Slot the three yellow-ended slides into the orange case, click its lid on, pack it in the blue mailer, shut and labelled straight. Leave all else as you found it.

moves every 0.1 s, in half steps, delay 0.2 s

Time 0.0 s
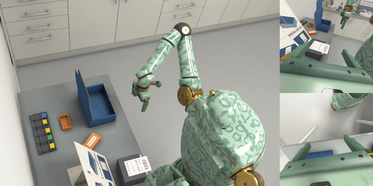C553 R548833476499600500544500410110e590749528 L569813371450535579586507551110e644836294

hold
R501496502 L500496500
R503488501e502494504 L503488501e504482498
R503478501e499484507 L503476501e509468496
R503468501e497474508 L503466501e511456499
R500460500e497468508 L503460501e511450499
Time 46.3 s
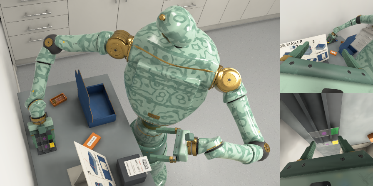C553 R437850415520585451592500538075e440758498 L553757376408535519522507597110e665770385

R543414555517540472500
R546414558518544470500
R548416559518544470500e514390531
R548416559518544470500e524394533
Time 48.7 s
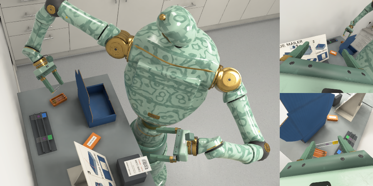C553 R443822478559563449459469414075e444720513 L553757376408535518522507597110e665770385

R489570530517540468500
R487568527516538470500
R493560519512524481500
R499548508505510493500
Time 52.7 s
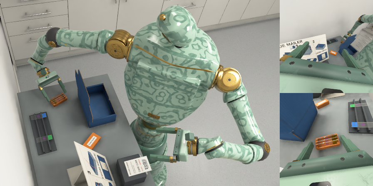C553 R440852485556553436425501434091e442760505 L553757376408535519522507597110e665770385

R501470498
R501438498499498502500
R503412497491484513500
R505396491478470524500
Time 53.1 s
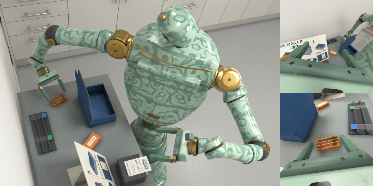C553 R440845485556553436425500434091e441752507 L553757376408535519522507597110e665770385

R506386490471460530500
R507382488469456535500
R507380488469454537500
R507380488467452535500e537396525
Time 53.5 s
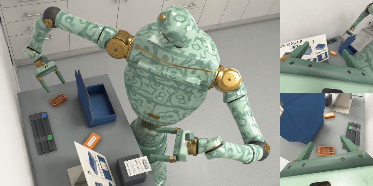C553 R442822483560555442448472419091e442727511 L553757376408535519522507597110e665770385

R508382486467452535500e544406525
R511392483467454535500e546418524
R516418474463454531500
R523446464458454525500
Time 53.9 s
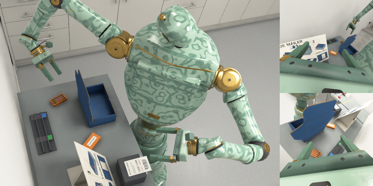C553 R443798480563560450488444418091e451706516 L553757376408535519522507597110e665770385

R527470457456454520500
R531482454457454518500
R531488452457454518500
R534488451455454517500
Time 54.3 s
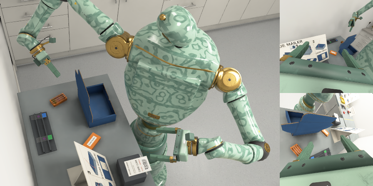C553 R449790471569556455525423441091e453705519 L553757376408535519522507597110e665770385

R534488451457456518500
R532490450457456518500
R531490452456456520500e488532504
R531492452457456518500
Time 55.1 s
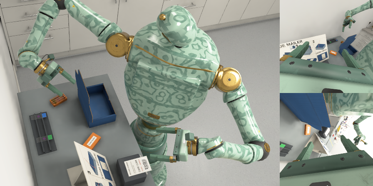C553 R464786450580553472560425529091e448717519 L553757376408535518522507597110e665770385

R529492453456456520500
R529492453456456520500
R529492451457456518500
R529494451457456518500
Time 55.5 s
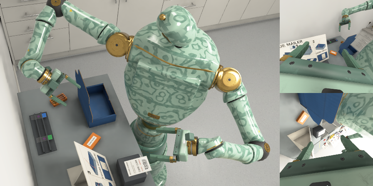C553 R469784441580556480554446565091e444722515 L553757376408535518522507597110e665770385

R529494451456456520500
R529494451456456520500
R525502458459456518500
R520516465461456519500
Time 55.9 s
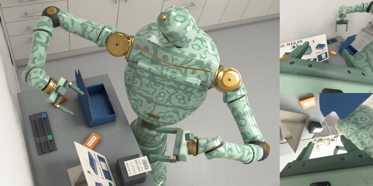C553 R477783428577563489528483595091e439734505 L553757376408535518522507597110e665770385

R513544477471452521500
R505572491482446525500
R500590500487442529500
R496598505487442529500
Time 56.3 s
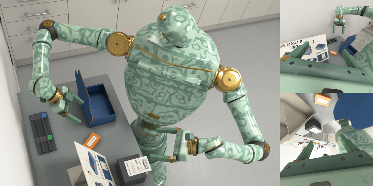C553 R480792423568574501491507599091e437746494 L553757376408535518522507597110e665770385

R493600508487444529500
R491600507487444529500e505532459
R492600505487444529500
R490598503487444529500
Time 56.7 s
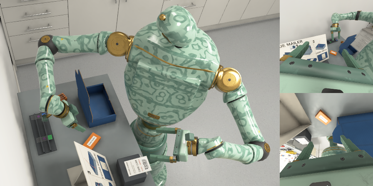C553 R478814424546587518448510585091e438756484 L553757376408535518522507597110e665770385

R490598503486444531500
R490590503487448529500
R495556502491466518500
hold
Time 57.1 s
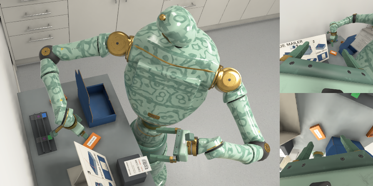C553 R476835424517596523417502555091e441763477 L553757376408535518522507597110e665770385

hold
hold
hold
R500500500
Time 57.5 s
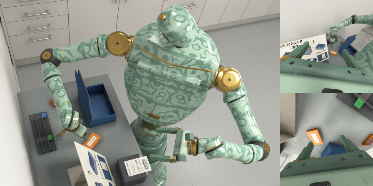C553 R476837424513597522414500551091e441764476 L553757376408535519522507597110e665770385

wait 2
R527512502500500500488
R556526500
R566530500
R563530498502500501500
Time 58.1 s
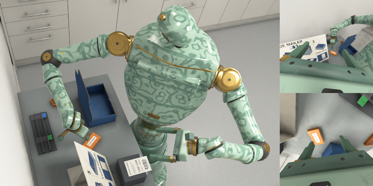C553 R482840424513597522414500551079e442767474 L553757376408535519522507597110e665770385

R548536499
R532542501
R516544502
R506542500
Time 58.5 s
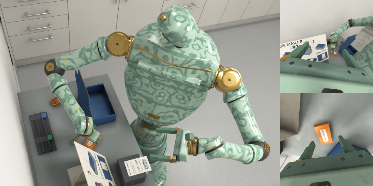C553 R492848424513596523414499551079e447774469 L553757376408535519522507597110e665770385

R500538500
R500530500
R499516502
R499504502
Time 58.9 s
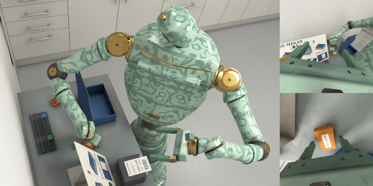C553 R493857424513596523414499551079e449778468 L553757376408535519522507597110e665770385

hold
hold
hold
R500500500500500500460
R500500500500500500460
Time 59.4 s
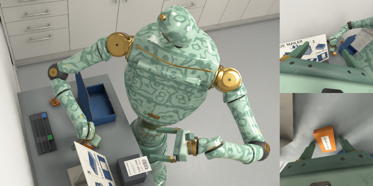C553 R493858424513596523414499551079e449779468 L553757376408535519522507597110e665770385

R500500500500500500460
R500498500500500500490
R500498500498500499490
R500500500498500499490
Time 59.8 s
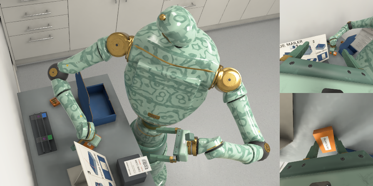C553 R493858424513596523414499551049e449779468 L553757376408535519522507597110e665770385

R501500503500500500500
hold
hold
hold
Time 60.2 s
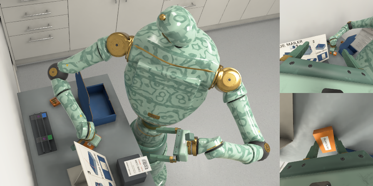C553 R493858424513597523414500551049e449779469 L553757376408535519522507597110e665770385

hold
R499472497
R496444499
R483438500
R467446498
R444456496
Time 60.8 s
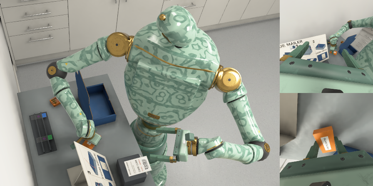C553 R492850424513597522414500551049e446774470 L553757376408535519522507597110e665770385

R426464497500500500500
R418466496495504502500
R414462495488510504500
R412456494476522508500
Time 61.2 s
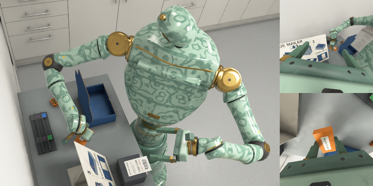C553 R479841423513597522414500551049e441765475 L553757376408535519522507597110e665770385

R413452499466530510500
R423462522471528508500
R436478548481522505500
R452498580495514502500
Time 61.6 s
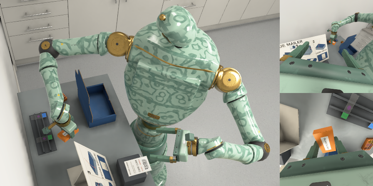C553 R460831423509600501424507564049e438752491 L553757376408535519522507597110e665770385

R465512607508508501500
R471518620513504501500
R473520620513504499500
R474520618515504499500
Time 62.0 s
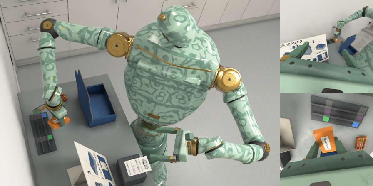C553 R450832441507600498430506571049e439737505 L553757376408535519522507597110e665770385

R471520620515504499500
R471520620513504499500e515462527
R479520616513504499500
R510520607512504490500
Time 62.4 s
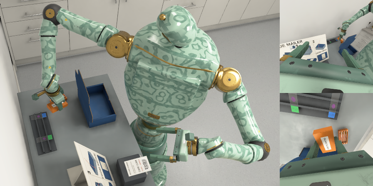C553 R443836467508599508432499573049e442727512 L553757376408535519522507597110e665770385

R542522591512504481500
R541532554508502484500
R525538525504500491500
R510526508501500496500
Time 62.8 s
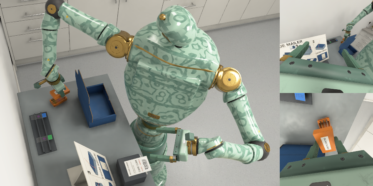C553 R447842489517597516434499575049e443725513 L553757376408535519522507597110e665770385

hold
R502500501
hold
hold
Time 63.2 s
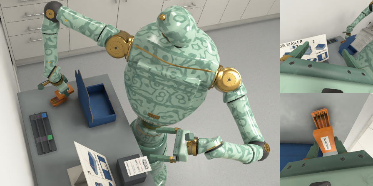C553 R449846490519597517434500575049e442728512 L553757376408535519522507597110e665770385

hold
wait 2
R482502485
R464506471
R464510471
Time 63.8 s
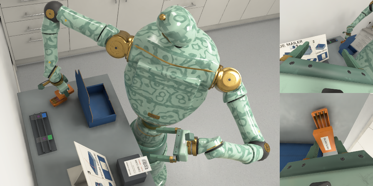C553 R449846490519597517434500575049e442729512 L553757376408535519522507597110e665770385

R473514477
R483518487
R495520496
R502514501
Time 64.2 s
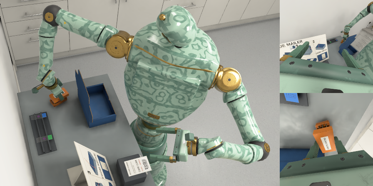C553 R442849484519597517434500575049e441734509 L553757376408535519522507597110e665770385

hold
hold
hold
hold
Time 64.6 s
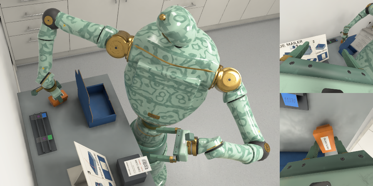C553 R442851484519597517434500575049e440735509 L553757376408535519522507597110e665770385

hold
R500504500
R499508502
R499510502
R500510500
R500510500
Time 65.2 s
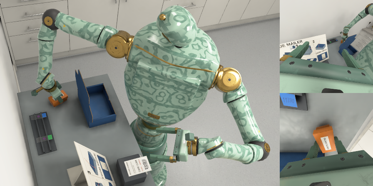C553 R441853484519597517434500575049e440736508 L553757376408535519522507597110e665770385

R500508500
R499510502
R499514502
R500498500
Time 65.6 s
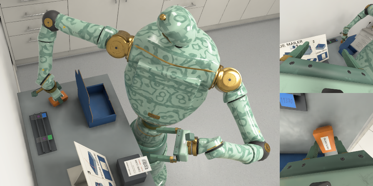C553 R441854484519597517434500575049e440737508 L553757376408535519522507597110e665770385

R500498500
hold
hold
hold
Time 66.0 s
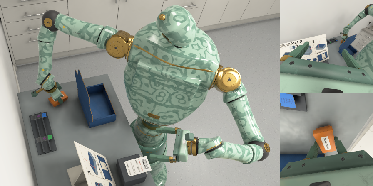C553 R441854484519597517434500575049e440737508 L553757376408535519522507597110e665770385

hold
R499474502
R497448503498500499500
R486442509487500501500
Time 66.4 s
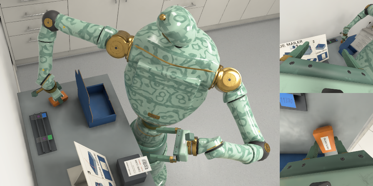C553 R441852484519597517434500575049e440735508 L553757376408535519522507597110e665770385

R472448517471500504500
R456450526457500505500
R445450530452500507500e548458576
R440450535449500510500
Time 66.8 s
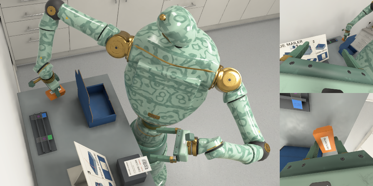C553 R435840488517599499433512574049e445722516 L553757376408535519522507597110e665770385

R447454531451500509500
R471472521468500505500
hold
hold
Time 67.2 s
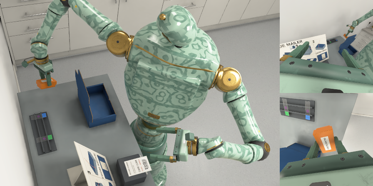C553 R425831494511594467432531567049e457722534 L553757377408535519522507597110e665770385

hold
hold
B498500496
B492499487
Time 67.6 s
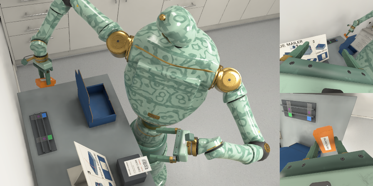C553 R425831494511594467432531566049e457722535 L553757376408535519522507597110e665770385

B486499476
B480499465
B475499455
B470499446
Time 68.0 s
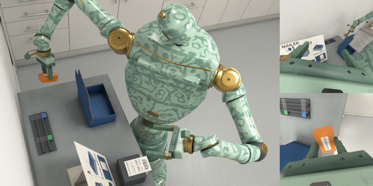C553 R428831509509594467437531571049e463722548 L548757383410535525529507595110e660770385

B465500438
B461500431
R502498502 B458499427
B456499424
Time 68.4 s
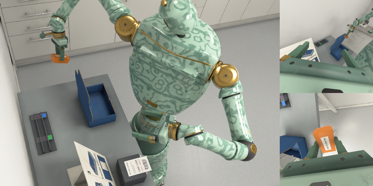C553 R442831550503594466451531581049e483722581 L536757404416535541546507589110e647770385

B455500421
B455500420
B456500422
B458500427
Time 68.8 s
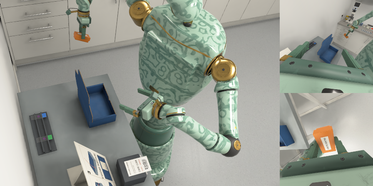C553 R470831597494594466472531591049e517722618 L527757433428535560566507575110e630770388

B460499431
B464499437
B469499445
B474499453
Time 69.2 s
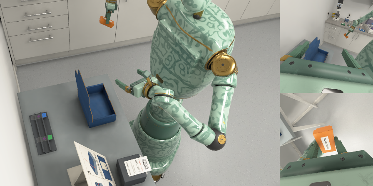C553 R504831633487594468491531595049e555722643 L526757461442535573580507560110e617770395

B479499463
B485499474
B491500485
hold
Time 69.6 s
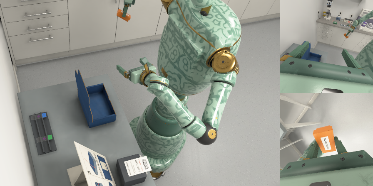C553 R526831649483594469502531595049e577722653 L528757475451535579586507550110e610770400

hold
hold
hold
hold
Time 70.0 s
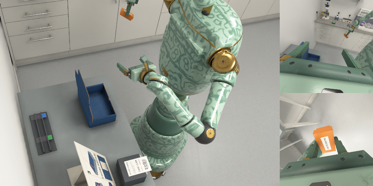C553 R527831650483594470503531595049e579722654 L527757476452535580587507549110e610770400

hold
hold
hold
E512502
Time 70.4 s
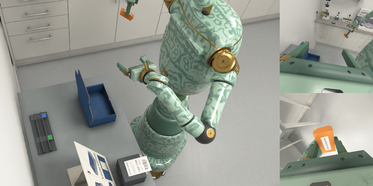C553 R527831650483594470503531595049e579722654 L528757476451535580587507549110e610770400

E537505
E570510
E602515
E626519
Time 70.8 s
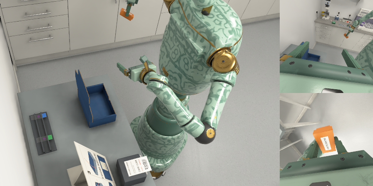C553 R527831650483594470503531595049e579722654 L528757476451535580587507549110e610770400

E640521
E642521
E631519
E607516
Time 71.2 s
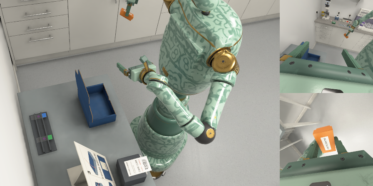C553 R527831650483594470503531595049e579722654 L528757476451535580587507549110e610770400

E574511
hold
hold
hold
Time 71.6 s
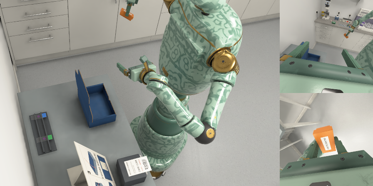C553 R527831650483594470503531595049e579722654 L528757476451535580587507549110e610770400

hold
hold
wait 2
R479506454492522501500 L498496469526490505460
R457512407482544501500 L495494436550480510460
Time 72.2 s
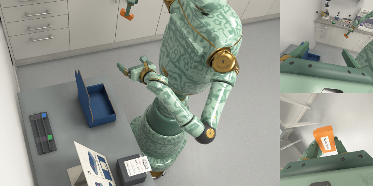C553 R527831650483594470503531595049e579722654 L528757476451535580587507549110e610770400

R450514387480552500500 L495494416560476513460
R450512390480554500500 L495494414563474513470
R448514393479554502500 L494494415562474511500
R447516395478554503500 L493496417562474511500
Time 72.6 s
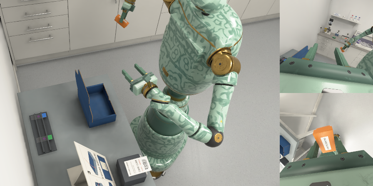C553 R517834628471589465536544583049e571724654 L527755460437498578577491563040e626785405

R448514393479552502500 L490500417560472510500
R451510393480552500500 L485508421556472502500
R457504390482550497500 L479518429552470484500
R466494392486546492500 L472524441547468468500
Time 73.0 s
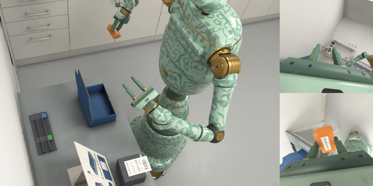C553 R507837608458584465560555558049e560728652 L525755445426468559567470568040e632798417

R482484391489542482500 L470528450543468460500
R493474387491540476500 L468528456543470460500
R497470385492538474500 L468528456543470460500e503364382
R495470386493536472500 L470536447541468458500e485362401
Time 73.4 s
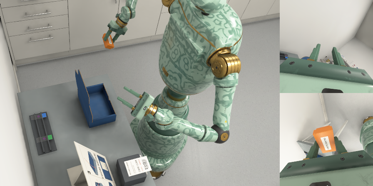C553 R501835581456586473583551525049e545741647 L518762432407474526536430562040e639792411

R494470388492536471500e437572447 L471546443541466456500
R495470386492538474500e426566429 L474542448541468456500
R495470386492538474500e425560416 L476542452542470454500
R495470386492538474500 L475542454541470456500
